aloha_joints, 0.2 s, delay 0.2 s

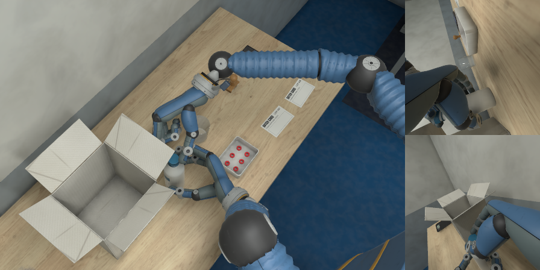R joints 90 29 82 63 -31 -52 -10, 771 -11 212, -47 61 -64, 79 61 0, 14, tips 29 47 198, 28 102 200, 11 73 101, -18 69 90. L joints 113 -14 29 105 -159 -74 77, 759 -12 78, 83 47 -31, -50 87 0, 75, tips 26 -24 198, 37 -125 200, 7 -125 200, -22 -126 194. Torso joints 336. Camera 416 380 1329, 26 -40 -88, -80 -61 4
[1.972, -0.253, 0.507, 1.826, -2.782, -1.292, 1.348, 0.49, 0.026, -0.024, 0.198, 0.037, -0.125, 0.200, 0.007, -0.125, 0.200, -0.022, -0.126, 0.194, 1.571, 0.509, 1.439, 1.102, -0.539, -0.905, -0.177, 0.09, 0.029, 0.047, 0.198, 0.028, 0.102, 0.200, 0.011, 0.073, 0.101, -0.018, 0.069, 0.090, 0.336]

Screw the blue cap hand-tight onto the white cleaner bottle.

[1.970, -0.253, 0.506, 1.825, -2.782, -1.292, 1.348, 0.41, 0.026, -0.029, 0.198, 0.037, -0.118, 0.200, 0.007, -0.117, 0.200, -0.022, -0.119, 0.194, 1.578, 0.556, 1.421, 1.202, -0.583, -0.793, -0.091, 0.00, 0.030, 0.059, 0.195, 0.029, 0.091, 0.197, 0.011, 0.072, 0.100, -0.018, 0.069, 0.090, 0.336]
